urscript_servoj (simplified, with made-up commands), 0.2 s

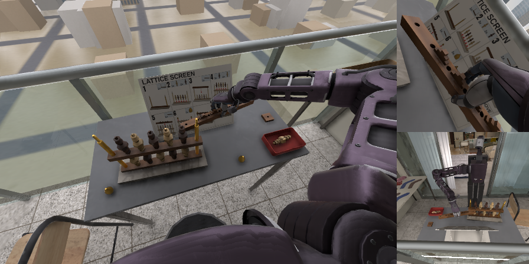R joints 102 61 -121 108 73 -34 25, 509 -210 172, 0 -1 -100, 86 52 0, 31, tips 13 22 106, 17 64 107, 4 69 105, -12 55 105, -23 62 92. Torso joints 712. Base. Head -15 54. Camera 121 -22 623, 56 -14 -81, -25 -97 0
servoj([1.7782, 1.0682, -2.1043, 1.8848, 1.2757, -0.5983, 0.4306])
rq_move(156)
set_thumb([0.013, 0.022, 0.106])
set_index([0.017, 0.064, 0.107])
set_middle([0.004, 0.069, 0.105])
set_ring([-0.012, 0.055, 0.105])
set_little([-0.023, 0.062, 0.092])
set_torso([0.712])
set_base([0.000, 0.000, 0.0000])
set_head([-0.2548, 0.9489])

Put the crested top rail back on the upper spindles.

servoj([1.8236, 1.0017, -2.0305, 2.0141, 1.1543, -0.7580, 0.7314])
rq_move(201)
set_thumb([0.014, 0.055, 0.092])
set_index([0.017, 0.046, 0.104])
set_ring([-0.010, 0.042, 0.100])
set_little([-0.023, 0.062, 0.091])
set_base([0.000, 0.000, -0.0003])
